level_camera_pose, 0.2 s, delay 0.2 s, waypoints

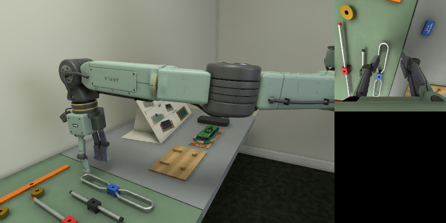R -220 281 494, 0 100 -1, 35 1 94, 54. Base. Camera 342, -1 28 96, 100 4 0
R445570373500600499535501594054 B500500500

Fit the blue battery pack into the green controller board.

R445570373500600500536500593054 B534557410
